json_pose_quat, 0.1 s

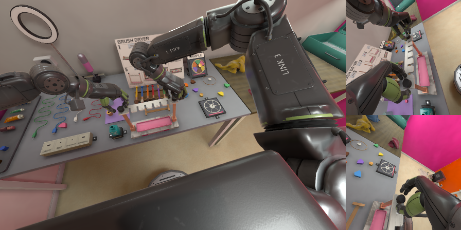R 442 -123 227, 0 0 -100, -29 -96 0, 34, tips 15 22 124, 24 71 125, 6 71 125, -10 40 66, -21 39 60. L 444 123 228, 1 0 -100, -42 91 0, 35, tips 15 -22 124, 24 -72 126, 7 -71 125, -10 -40 66, -21 -38 59. Base. Head -16 56. Camera 92 -17 623, 53 -15 -83, -27 -96 0
{"right": {"position": [0.442, -0.123, 0.227], "rotation": [0.001, -0.989, 0.146, -0.002], "gripper": 0.034, "thumb": [0.015, 0.022, 0.124], "index": [0.024, 0.071, 0.125], "middle": [0.006, 0.071, 0.125], "ring": [-0.010, 0.040, 0.066], "little": [-0.021, 0.039, 0.060]}, "left": {"position": [0.444, 0.123, 0.228], "rotation": [0.006, -0.214, 0.977, 0.000], "gripper": 0.035, "thumb": [0.015, -0.022, 0.124], "index": [0.024, -0.072, 0.126], "middle": [0.007, -0.071, 0.125], "ring": [-0.010, -0.040, 0.066], "little": [-0.021, -0.038, 0.059]}, "base": [0.000, 0.000, 0.000], "head": [-0.272, 0.984]}

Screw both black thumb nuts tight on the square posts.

{"right": {"position": [0.442, -0.122, 0.227], "rotation": [0.001, -1.000, -0.002, -0.001], "middle": [0.006, 0.072, 0.125], "little": [-0.021, 0.039, 0.059]}, "left": {"position": [0.443, 0.122, 0.227], "rotation": [0.001, -0.356, 0.935, 0.003], "thumb": [0.015, -0.021, 0.124], "middle": [0.007, -0.071, 0.124]}}
